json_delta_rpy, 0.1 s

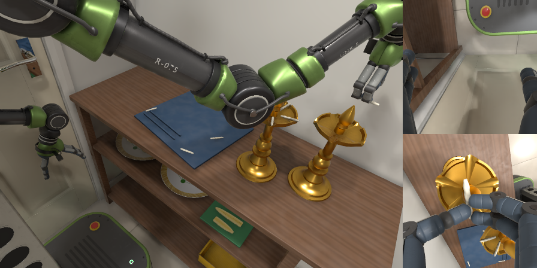R 579 -615 1148, -20 -4 -98, -96 21 18, 0, tips 0 -7 129, 12 8 131, -12 8 131. L 158 205 655, 17 -3 -98, -97 17 -17, 126, tips 0 75 145, 12 -74 147, -12 -74 147. Base. Camera -74 -597 1466, 62 42 -67, 61 -79 7

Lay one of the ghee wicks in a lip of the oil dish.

{"right": {"position": {"x": -5.0, "y": -3.4, "z": -17.5}, "rotation": {"roll": -1.0, "pitch": 0.3, "yaw": -2.3}}}
